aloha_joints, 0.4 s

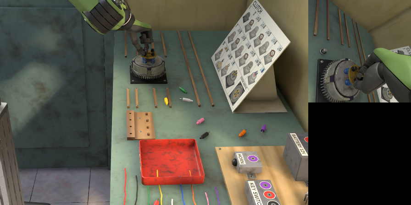R joints -20 46 100 -63 49, 356 -503 109, -16 -31 -94, 84 -54 4, 0, tips 16 36 123, 17 57 125, 7 44 64, -10 42 56. Torso joints 917. Base. Camera -1140 -619 814, 85 4 -53, 7 -100 3
[-0.341, 0.796, 1.742, -1.096, 0.858, 0.00, 0.016, 0.036, 0.123, 0.017, 0.057, 0.125, 0.007, 0.044, 0.064, -0.010, 0.042, 0.056, 0.917, 0.000, 0.000, 0.000]

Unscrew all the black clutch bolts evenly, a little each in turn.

[-0.410, 0.836, 1.749, -0.928, 0.729, 0.00, 0.018, 0.050, 0.119, 0.018, 0.046, 0.120, 0.007, 0.045, 0.063, -0.010, 0.042, 0.056, 0.917, 0.000, 0.000, 0.000]
